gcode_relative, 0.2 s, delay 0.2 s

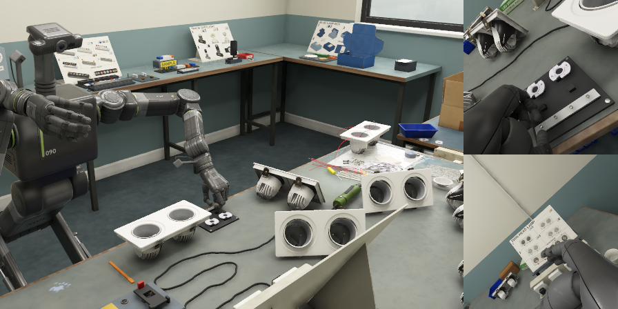R 530 -151 1241, 56 80 -21, 81 -58 -4, 96, tips 15 -12 123, 21 106 124, 4 106 125, -13 107 122, -28 104 102. L 455 346 771, 0 0 -100, -100 6 0, 6, tips 17 -32 107, 18 -62 108, 6 -43 74, -10 -40 66, -21 -39 60. Base. Camera 1499 -721 1572, -62 69 -37, 74 67 1

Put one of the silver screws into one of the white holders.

T2 G91 G1 X0.0 Y0.0 Z0.0 A0.0 B0.0 C0.0 S0.0
